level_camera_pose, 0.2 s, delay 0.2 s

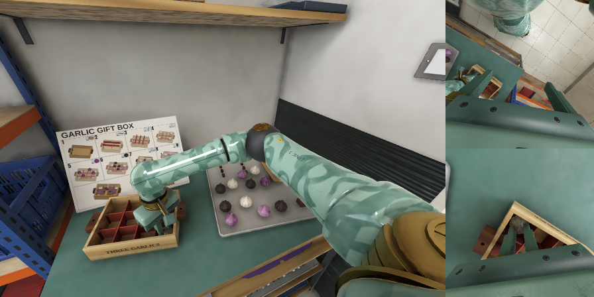R -180 483 316, 0 100 1, -58 1 -81, 17. L -260 118 -22, 0 100 0, -76 0 -65, 110. Base. Head -40 32. Camera 535, 0 53 85, 100 0 0
R455621329500600501442501419017 L435530244500600500424500435110 B500500500 E500500

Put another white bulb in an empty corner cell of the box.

R455618329 L435529244
